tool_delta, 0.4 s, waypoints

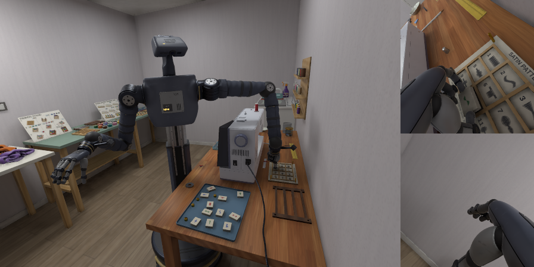R -529 376 674, -5 85 -53, -7 -53 -85, 96, tips 15 -12 123, 21 106 124, 4 106 125, -13 107 122, -28 104 102. L 446 622 1130, -6 100 -7, -35 -9 -93, 24, tips 16 -20 106, 17 -74 107, 6 -45 62, -10 -43 56, -22 -42 51. Base. Camera 644, -2 30 95, 100 7 0

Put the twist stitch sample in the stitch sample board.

R500500500t500500500i500500500m500500500r500500500l500500500 L498497507504494499485t501492498i501507498m500500500r500500500l500500500 B500500500
